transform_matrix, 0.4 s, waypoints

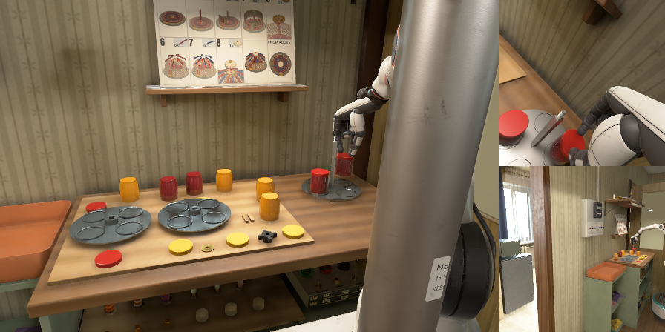R 729 -317 133, 1 0 -100, 97 23 1, 14, tips 22 42 176, 22 91 178, 9 64 88, -15 61 79, -31 60 72. Base. Camera -219 321 443, 90 -28 -32, -30 -96 1
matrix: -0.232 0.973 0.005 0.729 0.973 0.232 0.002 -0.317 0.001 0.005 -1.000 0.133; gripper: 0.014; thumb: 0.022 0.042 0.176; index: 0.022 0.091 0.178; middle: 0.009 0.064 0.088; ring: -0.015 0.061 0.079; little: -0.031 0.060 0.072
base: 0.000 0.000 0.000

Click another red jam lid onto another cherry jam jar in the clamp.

matrix: -0.231 0.973 0.005 0.727 0.973 0.231 0.002 -0.317 0.001 0.005 -1.000 0.106; gripper: 0.000; thumb: 0.023 0.056 0.172; index: 0.024 0.077 0.173; middle: 0.009 0.064 0.089; ring: -0.015 0.062 0.078; little: -0.030 0.059 0.072
